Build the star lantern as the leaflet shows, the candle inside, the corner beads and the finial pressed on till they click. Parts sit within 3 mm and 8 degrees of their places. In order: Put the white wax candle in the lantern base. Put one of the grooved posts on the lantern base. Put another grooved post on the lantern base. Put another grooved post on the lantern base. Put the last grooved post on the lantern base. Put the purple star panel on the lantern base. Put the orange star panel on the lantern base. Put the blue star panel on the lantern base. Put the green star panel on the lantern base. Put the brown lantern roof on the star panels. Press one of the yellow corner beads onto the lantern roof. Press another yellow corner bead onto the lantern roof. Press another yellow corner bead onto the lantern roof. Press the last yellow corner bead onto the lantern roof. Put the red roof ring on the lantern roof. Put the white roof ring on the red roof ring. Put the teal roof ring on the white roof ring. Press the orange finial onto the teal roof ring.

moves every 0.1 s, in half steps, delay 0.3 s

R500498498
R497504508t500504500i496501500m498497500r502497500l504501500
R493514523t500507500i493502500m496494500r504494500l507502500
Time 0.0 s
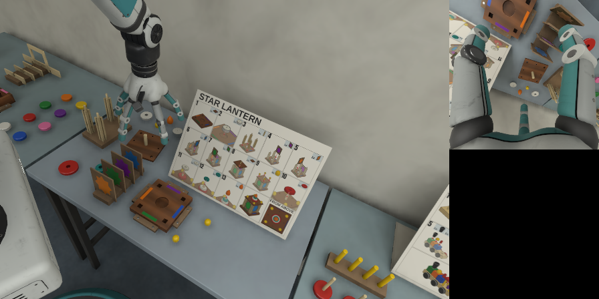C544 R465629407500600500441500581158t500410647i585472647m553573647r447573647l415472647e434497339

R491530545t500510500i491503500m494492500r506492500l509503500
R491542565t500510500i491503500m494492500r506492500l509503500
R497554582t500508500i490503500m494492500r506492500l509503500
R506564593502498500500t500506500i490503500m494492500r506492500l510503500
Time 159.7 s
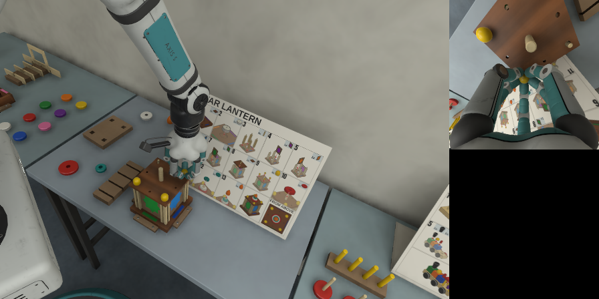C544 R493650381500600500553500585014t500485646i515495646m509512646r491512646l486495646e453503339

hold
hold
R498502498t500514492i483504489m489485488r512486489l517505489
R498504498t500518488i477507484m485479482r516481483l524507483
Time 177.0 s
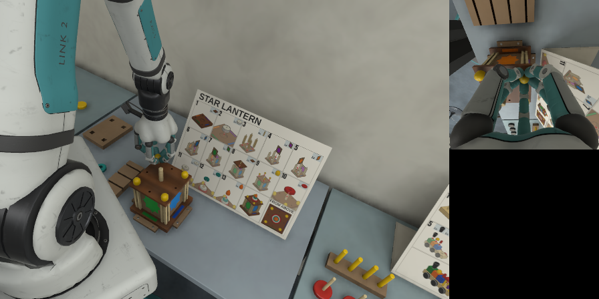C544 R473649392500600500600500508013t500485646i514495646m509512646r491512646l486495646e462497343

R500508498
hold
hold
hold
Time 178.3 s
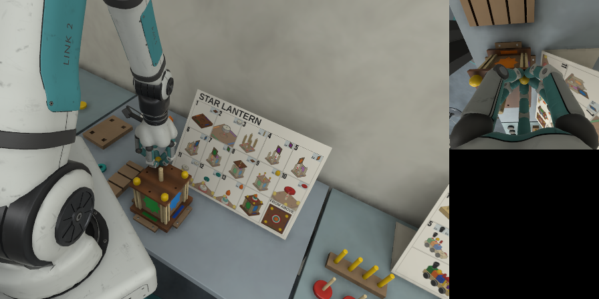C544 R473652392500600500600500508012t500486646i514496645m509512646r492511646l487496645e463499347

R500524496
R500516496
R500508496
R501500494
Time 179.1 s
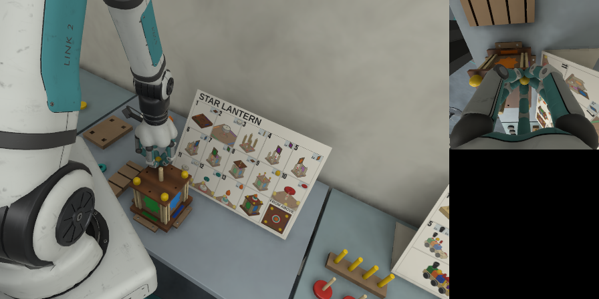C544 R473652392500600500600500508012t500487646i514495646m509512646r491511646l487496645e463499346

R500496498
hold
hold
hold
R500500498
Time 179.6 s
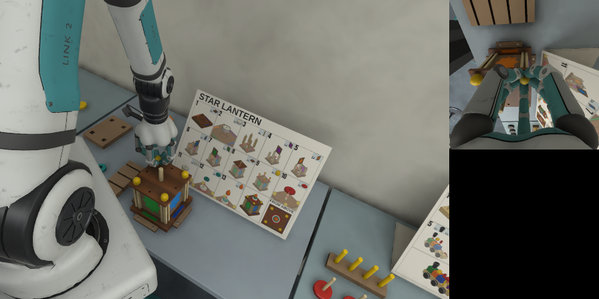C544 R473651392500600500600500508012t500486646i514495646m509512646r491511646l487496645e463499345

R500502498i476508483l523509483
R498502498
R498502498t500513492i481506488m488484487r512483487l518507488
Rt500505498i493502497m496494497r504494497l506502497
Rt500499500i501500500m500500501r500501500l500499500
Rm500501500
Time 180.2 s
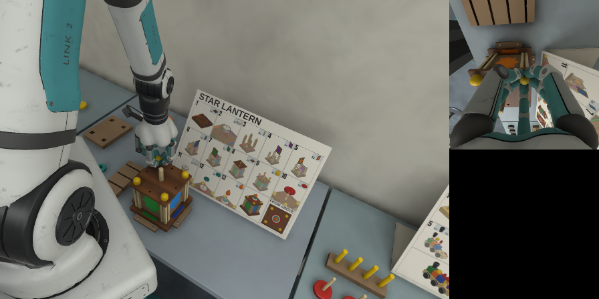C544 R473652392500600500600500508012t500486646i514495646m509512646r491511646l487496645e463499346

R500498496t500500499i500500499m500500499r500500499l500500499
Rt500500499i500500499m500500499r500500499l500500499
Rt500499499i501500499m501501499r499501499l499500499
R500498498
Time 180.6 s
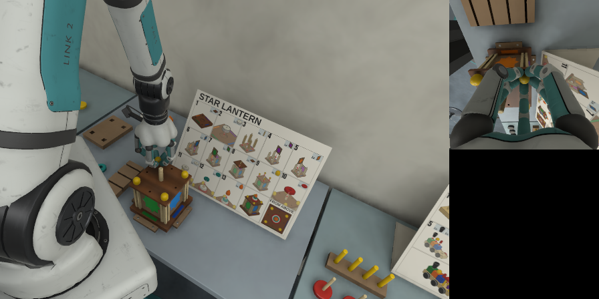C544 R473652392500600500600500508016t500484646i516494647m510513647r490513647l486495646e463499346

Rt500499500l498500500
Rt500497500i502499500m501502500r498502500l497499500
Rt500497501r498503501l497499501
Rt500497501i502499501m501502501l497499501
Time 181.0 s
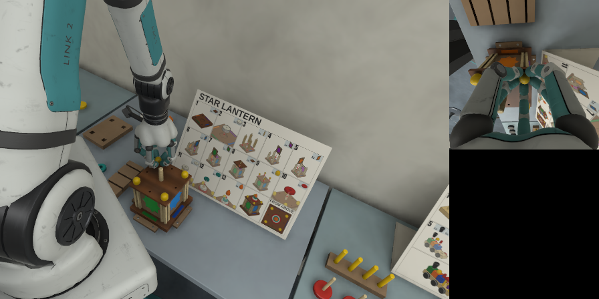C544 R473652392500600500600500508019t500483645i517494645m511514646r490514646l485495645e463499346

Rt500498501i502500501
Rl498500501
Rt500499500m501501500
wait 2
R500486498
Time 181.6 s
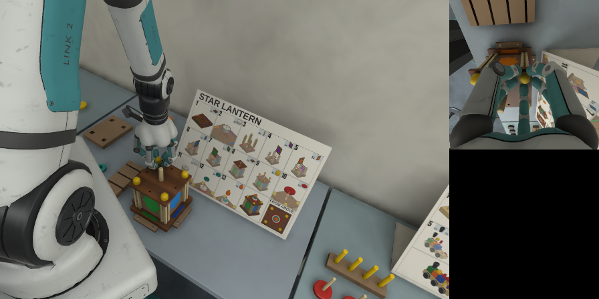C544 R473652392500600500600500508026t500479646i520494646m512517647r488517647l480494647e463499346

R498472498t500498500i502499500m501501500r499502500l498499500
R490462497t500495500i506498500m503504500r497505500l495498500
R478462498t500492500i508497500m505507500r495507500l492497500
R449474503t500490500i510497500m506509500r494509500l490496500
R421492505t500489500i511496500m507509500r493509500l489496500
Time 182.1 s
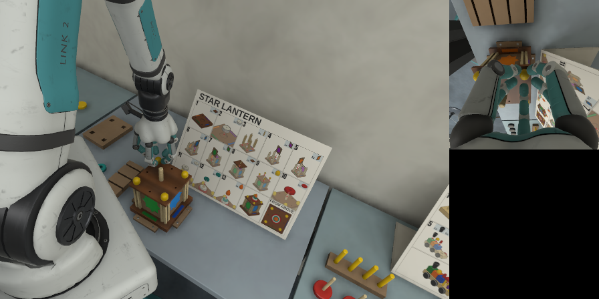C544 R472648392500600500600500508028t500478646i521493646m513518647r487518647l479493647e462497343

R398512511t500489500i511496500m507509500r493510500l488496500
R386530514t500491500i509497500m505507500l491497500
R381540517t500495500m503505500
R381542519r498502500
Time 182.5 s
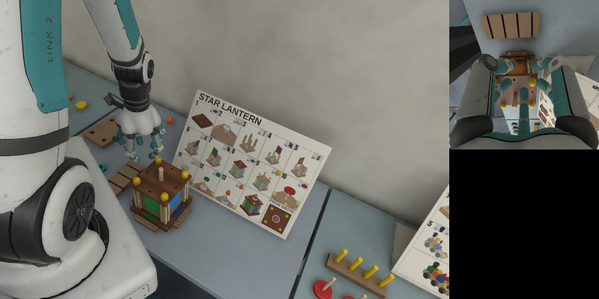C544 R460644393501600500600499507052t500465646i532490646m520527646r480527646l468489646e457495339

R383544521l499500500
R385548522
R387552524
R391552526
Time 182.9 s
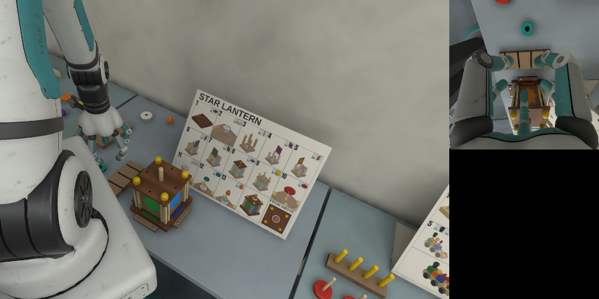C544 R437652397501600500600499508066t500459646i539487646m524533647r476533646l461487647e445500348

R403550524
R421546520
R448540514
R471532509
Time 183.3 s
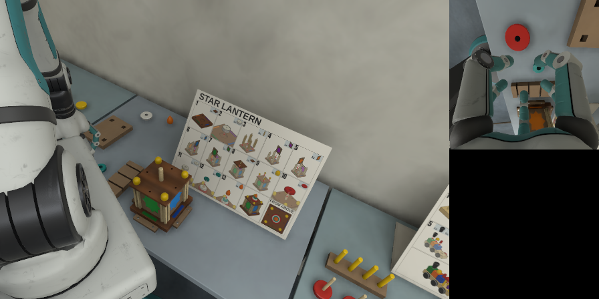C544 R410664403501600500600499508067t500459646i539487646m524534647r475533647l461487647e430510357

R488518503
hold
hold
hold
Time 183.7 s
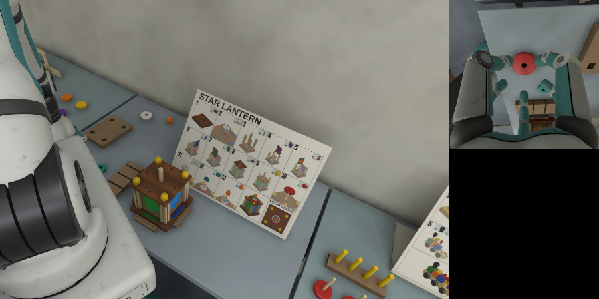C544 R400672406501600500600499508067t500459646i539487646m524534647r475533647l461487647e421519362

hold
hold
R502498500
hold
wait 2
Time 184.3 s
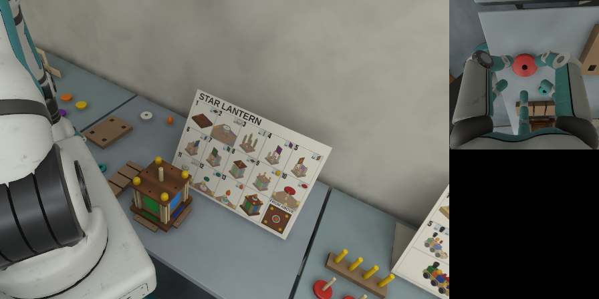C544 R399673406500600500600500508067t500459646i539487646m524534647r475533647l461487647e421520363

R502512498
R502528498
R502536498
R502534498
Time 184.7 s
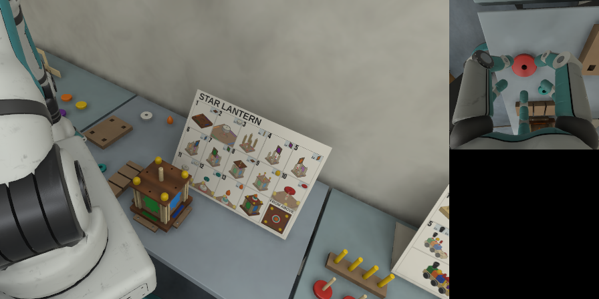C544 R399673406500600500600500508067t500459646i539487646m524534647r475533647l461487647e421520363

R502530498
R500524500t500501500i499500500m499499500r501499500l501501500
R500516498m499498500l502501500
R500508498t500504499i494502499m496494498r504495498l507502498
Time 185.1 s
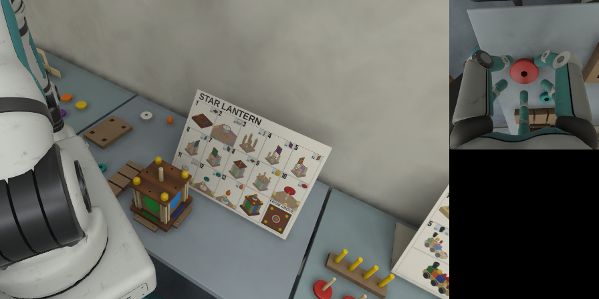C544 R400680406500600500600500508067t500459646i539487646m524534647r475533647l461487647e420525366

Rt500502500i498501500m499498500r501498500l502500500
R500500500t500502500i498501500m498498500r502498500l503501500
Rt500505499i494502499m496495499r504494499l506502499
R502498498t500502501i498501501m499499501r501499501l501501501
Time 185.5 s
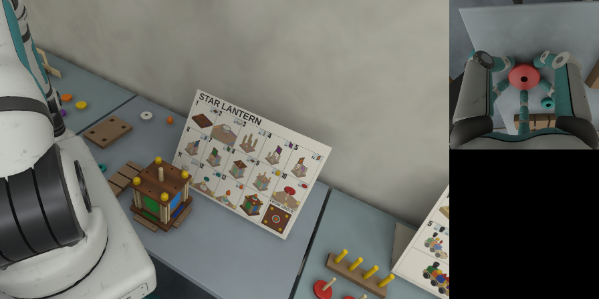C544 R399684406500600500600500508060t500461646i536488646m522530646r478531646l465489646e419528368

Rt500503501i497501501r502498501l500500501
Rt500500501i499500500m500499500r501500500l501500500
Rt500503499i494502498m496494498r504495498l507502498
Rt500506497i490503496m493490496r506491496l511503496
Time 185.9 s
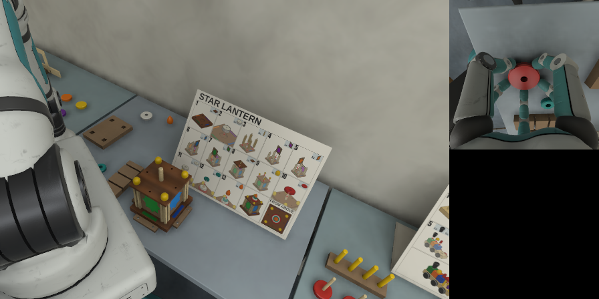C544 R399684406500600500600500508055t500464647i534489646m521529646r479528646l466489646e419528368

R500500498t500508497i489504496m493490496r506491496l512504496
Rt500507497
hold
hold
R502484498l510503496
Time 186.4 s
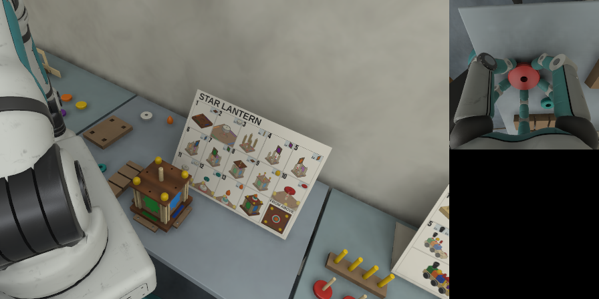C544 R400684406500600500600500508052t500465646i533489646m520528646r481527646l467490646e419528368

R506468497
R525454489
R549444479
R574436470
R592430464
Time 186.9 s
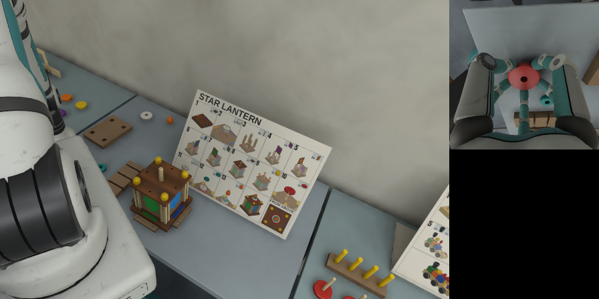C544 R400681406500600500600500508052t500465646i533489646m520528646r481527646l468490646e419525367

R605428459
R609428458
R609428456
R609428456
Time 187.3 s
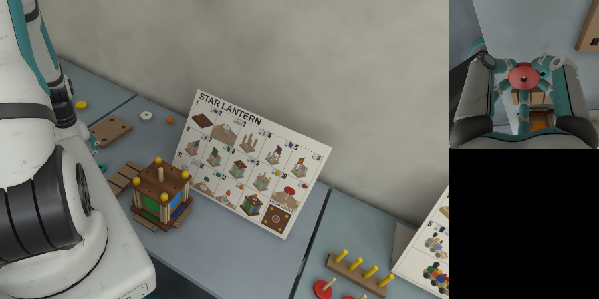C544 R414668400500600500600500508052t500465646i533489646m520528646r481527646l468490646e430512360

R609428456
R609428456
R611432456
R611438456
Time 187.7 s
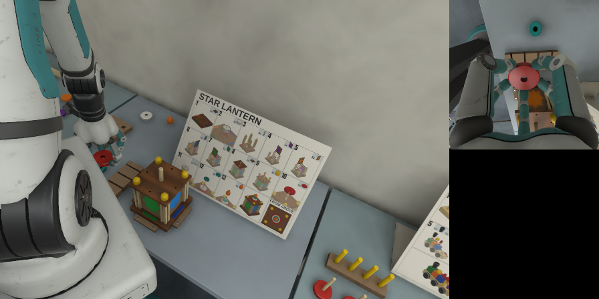C544 R438652391499600501600501508052t500465646i533489646m520528646r481527646l468490646e446498345

R607458459
R594482466
R567506477
R540520488
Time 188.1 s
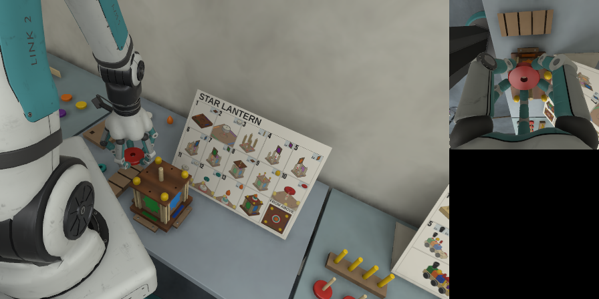C544 R459639383499600501600501508052t500465646i533489646m520528646r481527646l468490646e456490326

R519516494i490504496r505492497l511502496
R506506497
hold
hold
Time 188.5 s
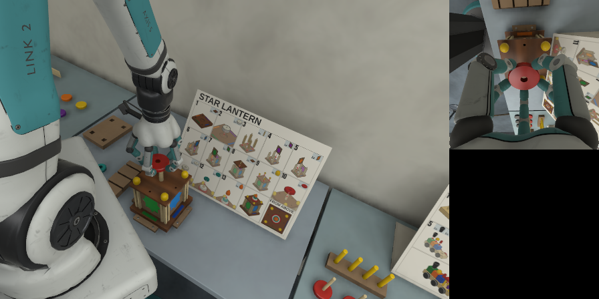C544 R476637377499600500600501507052t500465646i533489646m520528646r481527646l468490646e460489324

hold
hold
R500502498
R502506500
